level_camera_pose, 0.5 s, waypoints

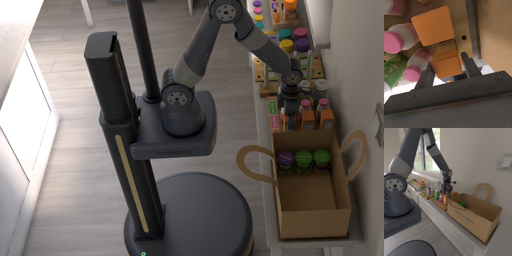R 204 1359 1324, 0 100 0, -2 0 -100, 55. Base. Camera 1468, -8 72 69, 99 11 0
R551840581500600500498500400055 B500500500

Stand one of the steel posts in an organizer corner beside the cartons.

R550826584
